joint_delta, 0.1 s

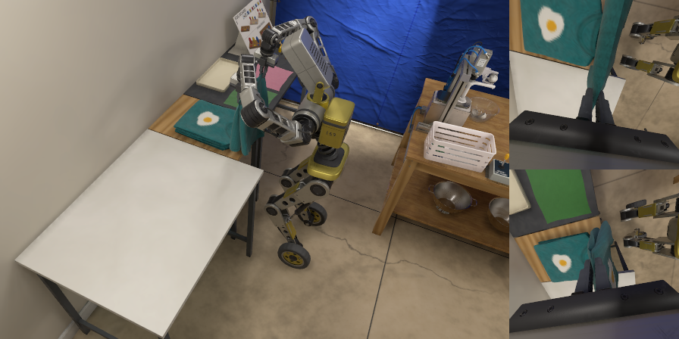R joints 137 30 -98 104 -53 95 -16, 353 -88 346, 12 0 -99, -99 2 -12, 6. L joints 147 41 -111 108 -51 93 -30, 357 157 346, 12 0 -99, -99 2 -12, 8. Torso joints 357. Base. Camera -231 1431 1385, 25 -64 -73, -91 -40 4

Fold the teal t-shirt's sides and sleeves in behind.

R487492489472490498477499 L478486495467490501480499 B500500500
